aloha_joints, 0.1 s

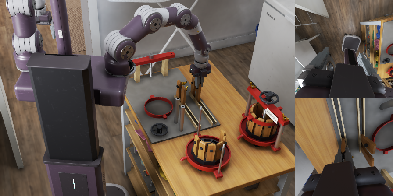R joints 50 60 28 63 0 28 105, 355 -546 132, 1 -1 -100, -43 90 -1, 11. L joints 8 8 15 125 0 32 -8, 347 225 386, 0 0 -100, 0 -100 0, 94. Torso joints 906. Base. Camera -1302 -405 1408, 77 6 -64, 8 -100 1
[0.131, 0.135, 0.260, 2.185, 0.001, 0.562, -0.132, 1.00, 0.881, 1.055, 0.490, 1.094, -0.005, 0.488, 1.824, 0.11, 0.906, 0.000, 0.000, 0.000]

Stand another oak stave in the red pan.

[0.133, 0.134, 0.260, 2.186, 0.002, 0.561, -0.134, 1.00, 0.886, 0.963, 0.507, 1.163, -0.003, 0.498, 1.825, 0.00, 0.906, 0.000, 0.000, 0.000]
